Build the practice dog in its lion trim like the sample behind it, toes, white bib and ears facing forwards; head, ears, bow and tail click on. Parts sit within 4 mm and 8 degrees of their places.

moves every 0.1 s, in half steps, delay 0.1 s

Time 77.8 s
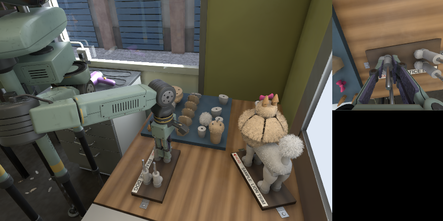C535 R488643391500600499452499412021e410570348

R498500500500514500500e501516494
R500500500500510500500
hold
R500500500500502500510
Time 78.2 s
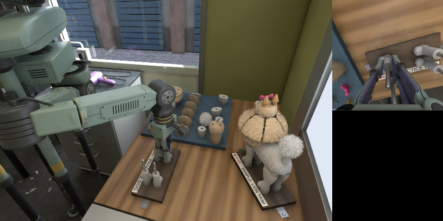C535 R488643391500600499443499418021e410571347

hold
hold
hold
hold
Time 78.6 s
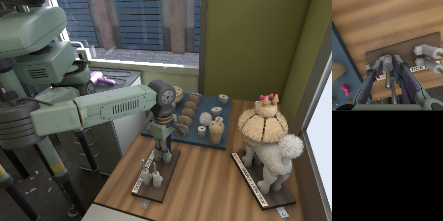C535 R488643391500600499443499418031e410571347

hold
R500480500
R500454500e496496502
R500428500e498508498
R502410502e502496502
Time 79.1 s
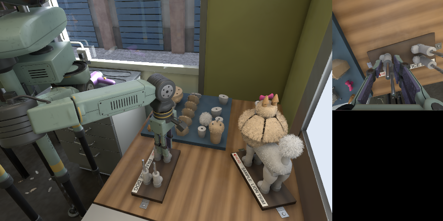C535 R488636391500600499443499418031e409570348

R509408509e513476510
R520418518500500502521
R542460535
R562502553
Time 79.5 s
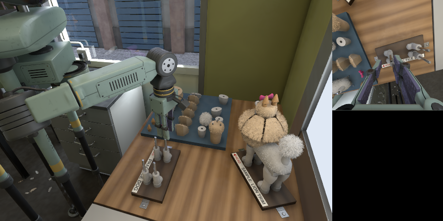C535 R491618393500600499443499418033e412566349

R575528563e603526514
R577536565500500498500e605542516
R575540565e598530525
R577542565e593518535
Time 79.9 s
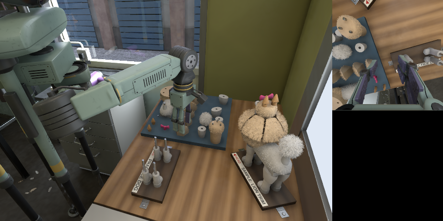C535 R508624407499600499443499418052e432569353

R574540561
R570540558502500498500
R548536542
R526530523
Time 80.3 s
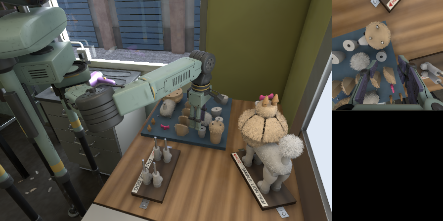C535 R523632419499600500443499418052e452573361

R511518509
hold
hold
hold
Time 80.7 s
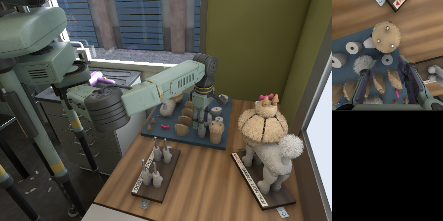C535 R525636421500600500443500418052e456575363

R502520500
R502540500
R502546500
R500540500
R500526502
